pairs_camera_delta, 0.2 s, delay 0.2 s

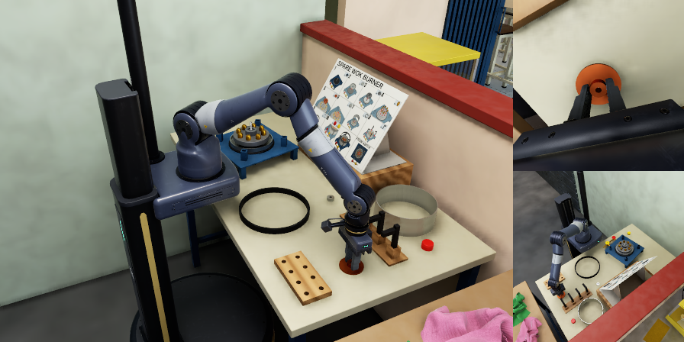R 280 267 1354, 1 85 53, -31 -50 81, 26. Base. Camera 965, -2 -85 -53

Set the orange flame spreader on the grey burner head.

position x=-1 y=-1 z=+1 grip=-26 | base forward=+0 left=+0 turn_left=+0.0
